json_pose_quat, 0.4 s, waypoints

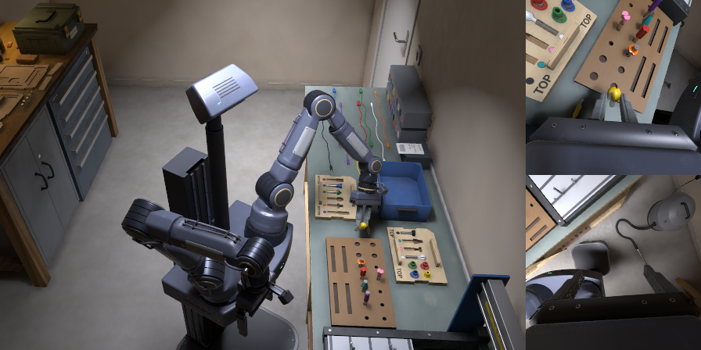R 312 -318 358, 0 0 -100, 0 -100 0, 110. L 353 358 96, 19 -52 -83, -63 -72 31, 23. Base. Camera 686 -892 1426, -39 64 -66, 85 52 0
{"right": {"position": [0.312, -0.318, 0.358], "rotation": [0.000, -1.000, 0.000, 0.001], "gripper": 0.110}, "left": {"position": [0.353, 0.358, 0.096], "rotation": [0.229, 0.909, -0.300, 0.179], "gripper": 0.023}, "base": [0.000, 0.000, 0.000]}

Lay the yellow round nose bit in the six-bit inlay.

{"right": {"rotation": [0.000, -1.000, 0.000, 0.000]}, "left": {"position": [0.274, 0.430, 0.092], "rotation": [0.140, 0.989, -0.043, 0.030], "gripper": 0.018}}
